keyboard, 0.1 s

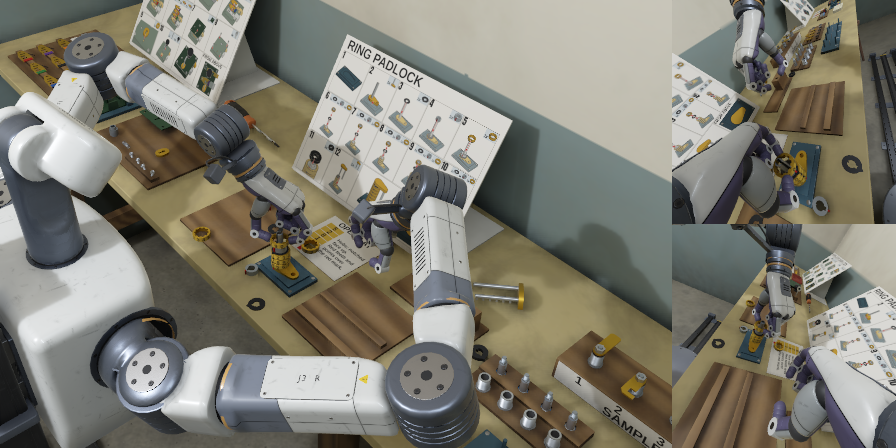R 61 843 922, -15 99 -7, -43 0 90, 22, tips 17 21 107, 17 73 107, 6 44 74, -10 41 66, -21 39 59. L -86 888 1006, -3 99 -16, -98 0 18, 18, tips 17 -24 107, 17 -68 108, 6 -45 63, -10 -42 56, -22 -41 51. Base. Camera 952, 1 64 77, 100 -1 0

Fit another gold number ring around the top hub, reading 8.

R> x1 L> f1 q1 x15
